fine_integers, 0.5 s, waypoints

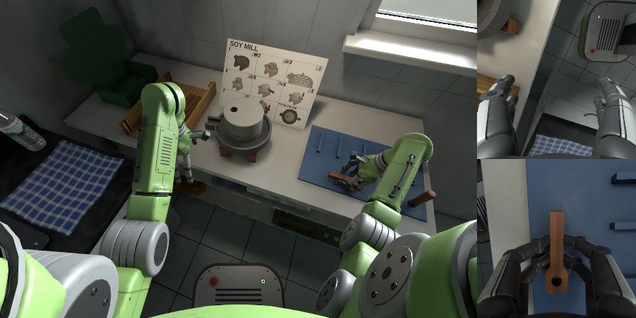R 460 -408 33, 12 28 -95, 93 -37 1, 14, tips 19 -14 146, 18 16 146, -18 15 146, -18 -15 146. L 466 168 160, 0 0 -100, -100 -2 0, 126, tips 18 74 147, 18 -74 147, -18 -74 147, -18 74 147. Base. Camera 102 -1 743, 53 0 -85, 0 -100 0
45967,-40807,3291,-24408,-16497,-3898,1415,1862,-1417,14625,1842,1598,14609,-1842,1501,14594,-1842,-1531,14593,46623,16821,16035,-22410,21992,-26,12610,1842,7401,14657,1842,-7408,14653,-1842,-7408,14653,-1842,7408,14653,0,0,0

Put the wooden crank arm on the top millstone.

48695,-37289,8790,-24055,-16850,-3904,14,1860,148,13891,1842,-691,13549,-1842,-713,13549,-1842,607,13564,46626,16827,16036,-22417,22000,-42,12610,1842,7401,14657,1842,-7408,14653,-1842,-7408,14653,-1842,7408,14653,4,6,1
